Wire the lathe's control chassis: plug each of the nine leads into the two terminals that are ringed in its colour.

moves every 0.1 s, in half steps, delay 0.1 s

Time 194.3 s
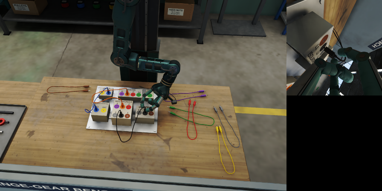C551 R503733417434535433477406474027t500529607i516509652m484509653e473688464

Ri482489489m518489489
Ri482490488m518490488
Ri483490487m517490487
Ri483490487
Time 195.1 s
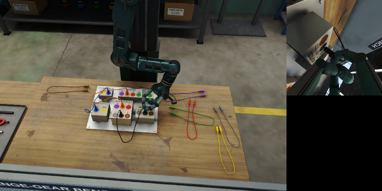C551 R503733417434535433477406474015t500529605i508505649m492505649e473688464

hold
R500506500
R500514500
R500524498
R500530498
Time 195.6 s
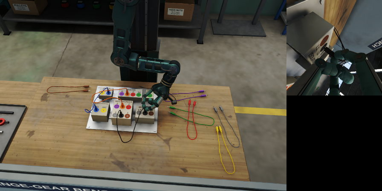C551 R503734417434535433477406474015t500529605i508505649m492505649e473688464

R500522498
R500516500
R498508498
R498500498
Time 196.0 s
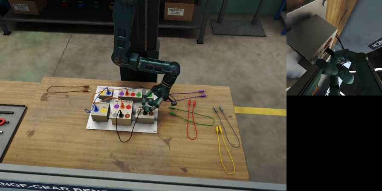C551 R503735417434533433478406475015t500529605i508505649m492505648e474688464

R498498498
Rt500500501
hold
Rt500500502
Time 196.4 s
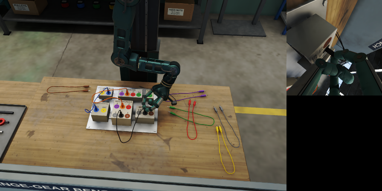C551 R503735417434535433477406474014t500529605i508504648m493504648e473688464

hold
Ri501501499m498501499
Rt500500498i509505499m491505499
hold
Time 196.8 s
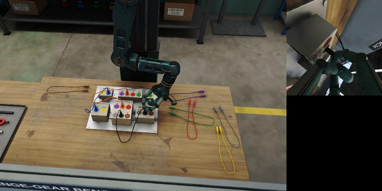C551 R503735417434535433477406474014t500529607i508504648m493504648e473688464

Ri509505498m491505499
Ri506503503m495503503
Ri501500504m500500504
Rt500500501i497498503m503498503
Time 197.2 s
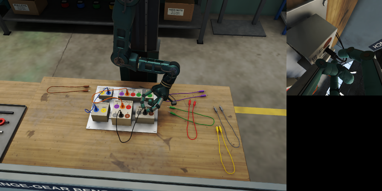C551 R503735417434535433477406474029t500529605i517510647m483510647e473688464

Rt500500502i497498503m502499503
hold
hold
R513494511
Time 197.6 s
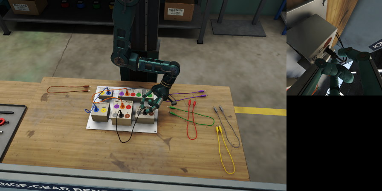C551 R503735417434535433477406474027t500529606i516509652m484509652e473688464

R526484526500500498500
R539466537497496490500
R547454541500490478500
R560460532518486469500
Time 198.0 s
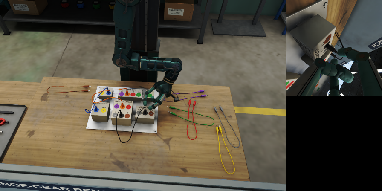C551 R508732421436536432475407474027t500529607i515509652m484509652e475688462

R573476517540482463500
R583494506556484462500
R582508502564488464500
R582516500568494463500
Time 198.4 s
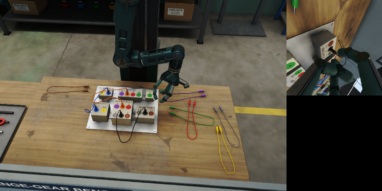C551 R523727427456566439457425449027t500529607i515509652m484509652e476688463

R580518499568498461500
R578520497567500459500
R574520497567500459500
R570522501567496459500
